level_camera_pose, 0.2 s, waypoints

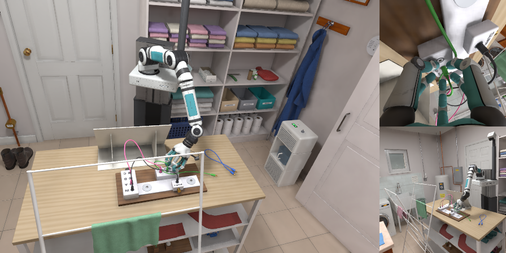R 18 1014 1037, -49 80 -36, -64 -60 -48, 35, tips 0 -25 146, 24 -8 146, 15 21 146, -15 20 146, -24 -8 147. Base. Camera 1096, 7 57 82, 99 -12 0
R504753509451580464436440452035t500500500i500500500m500500500r500500500l500500500 B500500500

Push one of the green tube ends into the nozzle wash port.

R507750511452581466434441453038t500495502
